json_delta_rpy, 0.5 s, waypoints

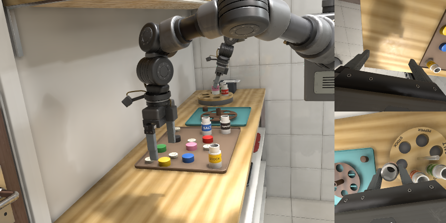R 619 -529 126, 33 8 -94, 21 -98 -1, 43. L 480 540 182, 0 0 -100, 0 -100 0, 110. Base. Camera 121 1273 504, 40 -88 -27, -92 -39 -10

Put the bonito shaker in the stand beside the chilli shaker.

{"right": {"position": {"x": 8.5, "y": -37.2, "z": -20.8}, "rotation": {"roll": -0.4, "pitch": -0.3, "yaw": -2.2}, "grip": 0.30}, "left": {"position": {"x": 0.1, "y": 0.1, "z": -0.3}}}
